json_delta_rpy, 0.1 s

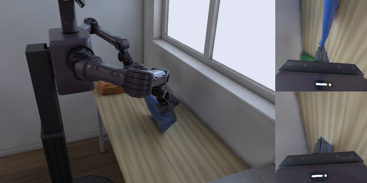R 495 -251 218, 46 1 -89, -89 -2 -46, 3. L 479 250 218, 46 2 -89, -89 -3 -46, 2. Base. Camera -16 -1163 892, 29 84 -45, 94 -33 -1

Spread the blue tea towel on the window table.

{"right": {"position": {"x": -13.2, "y": 0.3, "z": -10.6}, "rotation": {"roll": 0.0, "pitch": -0.7, "yaw": 0.0}, "grip": 0.04}, "left": {"position": {"x": -12.7, "y": -0.8, "z": -10.6}, "rotation": {"roll": 0.0, "pitch": -0.2, "yaw": 0.0}, "grip": 0.00}}
